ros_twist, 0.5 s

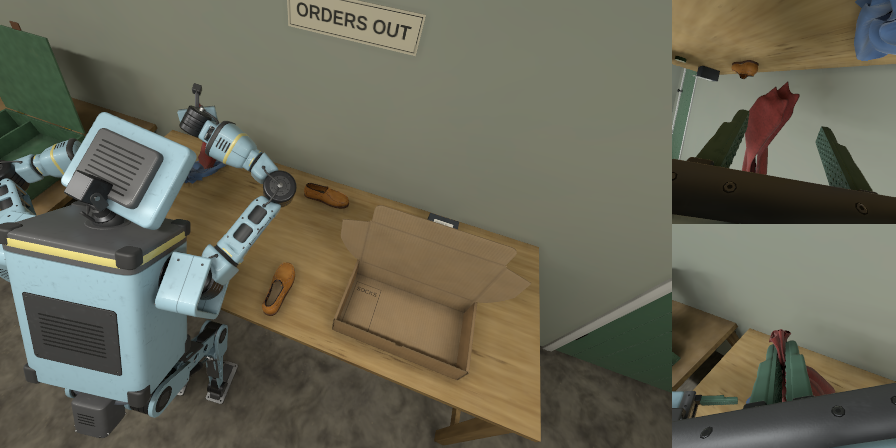R 621 -39 389, 80 42 -42, 46 -89 0, 6. L 557 103 190, 43 -82 -38, 88 47 0, 70. Base. Camera -269 -641 1071, 60 6 -79, 19 -98 6

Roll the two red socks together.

right_twist: {linear: {x: 0.000, y: 0.000, z: 0.000}, angular: {x: 0.00, y: 0.00, z: 0.00}}
right_gripper: {position: 0.002}
left_twist: {linear: {x: 0.000, y: 0.000, z: 0.000}, angular: {x: 0.00, y: 0.00, z: 0.00}}
left_gripper: {position: 0.070}
cmd_vel: {linear: {x: 0.000, y: 0.000}, angular: {z: 0.000}}
